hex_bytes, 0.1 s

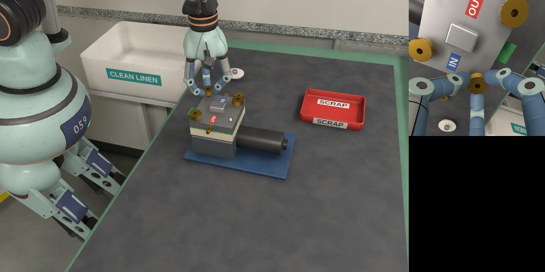R -18 464 701, 1 100 0, -90 1 43, 20, tips 0 -17 146, 17 9 146, -15 9 146. Base. Camera 603, -4 66 75, 100 6 0

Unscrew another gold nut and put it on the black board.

7BE7E37A780180393AF7B800800800800800800800800800800800800
